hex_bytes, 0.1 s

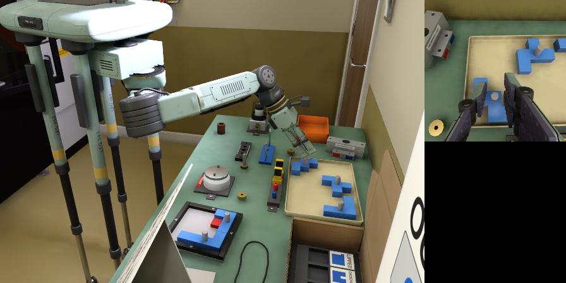R 276 512 941, 58 80 -16, -26 0 -97, 24. Base. Camera 596, -1 46 89, 100 1 0

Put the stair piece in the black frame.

7F480080C800800800CD1800800800
